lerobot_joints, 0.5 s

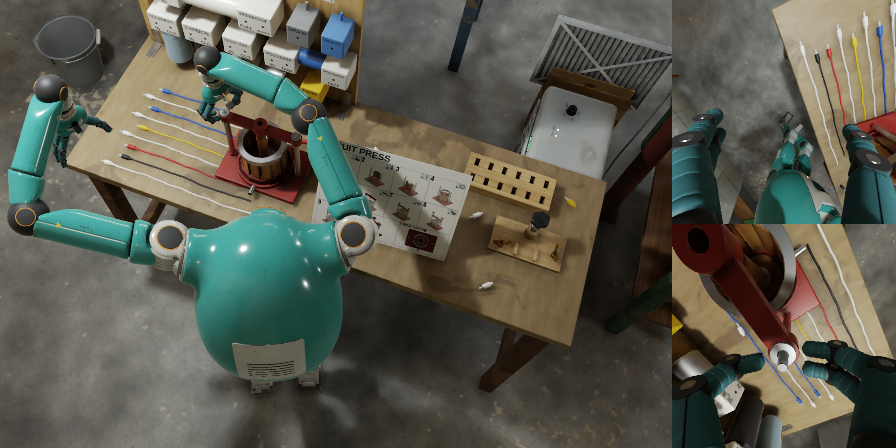R joints 127 14 -78 49 -73 99 119, 499 110 240, 2 -4 -100, -57 82 -5, 36, tips 0 -28 130, 12 26 131, -12 26 131. L joints 106 108 -62 98 -68 114 -30, 361 469 315, 1 0 -100, 64 -77 1, 126, tips 0 75 145, 12 -74 147, -12 -74 147. Torso joints 457. Base. Camera -621 -98 1771, 44 -5 -90, -7 -100 3
{"right_j1.pos": 127.2, "right_j2.pos": 14.2, "right_j3.pos": -78.0, "right_j4.pos": 49.5, "right_j5.pos": -72.8, "right_j6.pos": 99.4, "right_j7.pos": 118.5, "right_grip.pos": 29, "right_thumb_x.pos": 0.0, "right_thumb_y.pos": -27.8, "right_thumb_z.pos": 129.9, "right_index_x.pos": 11.5, "right_index_y.pos": 25.6, "right_index_z.pos": 130.6, "right_middle_x.pos": -11.5, "right_middle_y.pos": 25.8, "right_middle_z.pos": 130.8, "left_j1.pos": 105.6, "left_j2.pos": 107.8, "left_j3.pos": -62.1, "left_j4.pos": 97.6, "left_j5.pos": -68.0, "left_j6.pos": 113.6, "left_j7.pos": -29.5, "left_grip.pos": 100, "left_thumb_x.pos": 0.0, "left_thumb_y.pos": 75.1, "left_thumb_z.pos": 145.4, "left_index_x.pos": 11.5, "left_index_y.pos": -74.0, "left_index_z.pos": 146.6, "left_middle_x.pos": -11.5, "left_middle_y.pos": -74.0, "left_middle_z.pos": 146.6, "t1.pos": 456.6, "forward.pos": 0.0, "left.pos": 0.0, "turn_left.pos": 0.0}

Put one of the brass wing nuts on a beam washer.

{"right_j1.pos": 130.2, "right_j2.pos": 12.9, "right_j3.pos": -77.2, "right_j4.pos": 43.9, "right_j5.pos": -71.8, "right_j6.pos": 102.7, "right_j7.pos": 115.6, "right_grip.pos": 28, "right_thumb_x.pos": 0.0, "right_thumb_y.pos": -26.8, "right_thumb_z.pos": 129.9, "right_index_x.pos": 11.5, "right_index_y.pos": 26.0, "right_index_z.pos": 130.5, "right_middle_x.pos": -11.5, "right_middle_y.pos": 25.8, "right_middle_z.pos": 130.7, "left_j1.pos": 105.6, "left_j2.pos": 107.8, "left_j3.pos": -62.1, "left_j4.pos": 97.6, "left_j5.pos": -68.0, "left_j6.pos": 113.6, "left_j7.pos": -29.5, "left_grip.pos": 100, "left_thumb_x.pos": 0.0, "left_thumb_y.pos": 75.1, "left_thumb_z.pos": 145.4, "left_index_x.pos": 11.5, "left_index_y.pos": -74.0, "left_index_z.pos": 146.6, "left_middle_x.pos": -11.5, "left_middle_y.pos": -74.0, "left_middle_z.pos": 146.6, "t1.pos": 456.7, "forward.pos": 0.0, "left.pos": 0.0, "turn_left.pos": 0.0}
